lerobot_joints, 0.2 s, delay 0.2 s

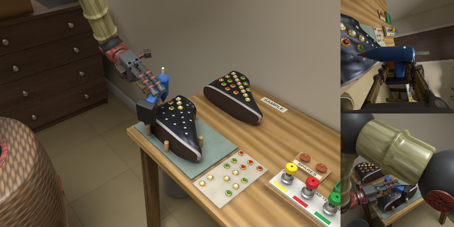R joints -36 49 14 96 -60 86 -99, 538 78 182, 15 -96 -23, -11 -25 96, 46. Torso joints 265. Camera 226 -577 694, 38 68 -63, 88 -48 0
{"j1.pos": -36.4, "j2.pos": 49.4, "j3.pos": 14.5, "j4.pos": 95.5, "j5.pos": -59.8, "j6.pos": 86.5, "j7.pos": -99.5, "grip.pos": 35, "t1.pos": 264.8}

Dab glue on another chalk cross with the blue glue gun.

{"j1.pos": -36.5, "j2.pos": 49.8, "j3.pos": 14.8, "j4.pos": 95.6, "j5.pos": -59.8, "j6.pos": 86.3, "j7.pos": -99.0, "grip.pos": 32, "t1.pos": 264.9}
